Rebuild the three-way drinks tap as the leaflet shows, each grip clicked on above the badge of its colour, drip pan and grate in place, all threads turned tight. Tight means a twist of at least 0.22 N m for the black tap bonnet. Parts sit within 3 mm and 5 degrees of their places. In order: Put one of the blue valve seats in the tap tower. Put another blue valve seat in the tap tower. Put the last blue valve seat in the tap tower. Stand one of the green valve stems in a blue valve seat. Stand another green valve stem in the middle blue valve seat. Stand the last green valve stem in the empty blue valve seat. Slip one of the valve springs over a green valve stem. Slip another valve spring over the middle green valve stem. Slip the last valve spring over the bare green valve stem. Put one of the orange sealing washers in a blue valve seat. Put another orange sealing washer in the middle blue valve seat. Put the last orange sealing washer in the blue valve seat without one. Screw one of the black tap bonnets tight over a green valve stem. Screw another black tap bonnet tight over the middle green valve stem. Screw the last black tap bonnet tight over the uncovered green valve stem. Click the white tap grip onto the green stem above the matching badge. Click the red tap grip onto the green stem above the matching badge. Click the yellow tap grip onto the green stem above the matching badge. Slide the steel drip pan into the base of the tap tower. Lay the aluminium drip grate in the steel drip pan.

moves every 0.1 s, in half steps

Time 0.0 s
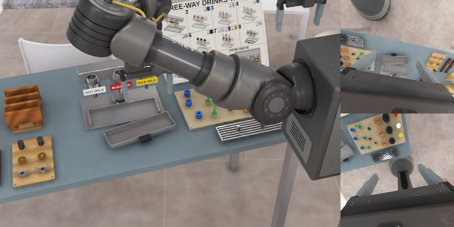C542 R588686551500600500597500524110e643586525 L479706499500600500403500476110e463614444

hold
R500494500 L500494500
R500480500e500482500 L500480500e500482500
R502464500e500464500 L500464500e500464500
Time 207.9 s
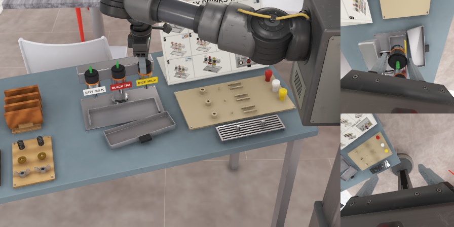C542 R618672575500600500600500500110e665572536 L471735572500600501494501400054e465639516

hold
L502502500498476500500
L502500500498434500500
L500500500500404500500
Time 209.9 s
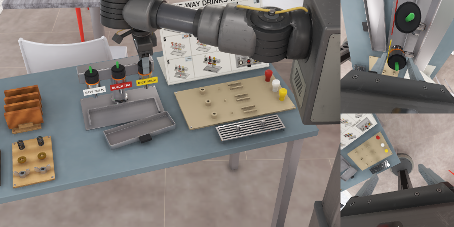C542 R618672575500600500600500500110e665572536 L471736571500600501466499594054e464645515

L502500498498392498500
L502500500500394500500
L500500500500392500500
L500498500500392500500e500500498
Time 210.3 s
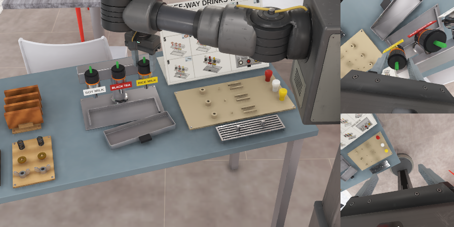C542 R618672575500600500600500500110e665572536 L471736572500600500408500540054e464647515

L500498500500392500500
L502498500500394500500
L500500500500392500500
L500502500500416500460
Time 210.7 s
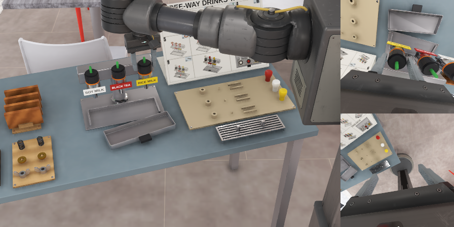C542 R618672575500600500600500500110e665572536 L471736572500600500407500464054e464648515

L500502500500460498460
L500502500500490498460
L500500500500500500490
L500500500502524500490
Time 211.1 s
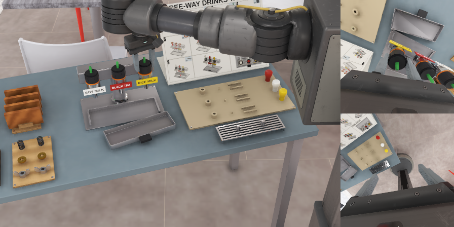C542 R618672575500600500600500500110e665572536 L471736572500600500410500457044e464649515

L500500500502568500490e498492498
L500500500500598500500
L500500500500606500500
L500500500500606500500
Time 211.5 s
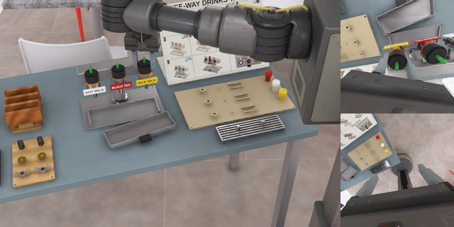C542 R618672575500600500600500500110e665572536 L471736572500600501403500525044e464648515

L500500500500608502500
L498500500500608502500e502488500
L498500500500608500500
L498500500500606502500
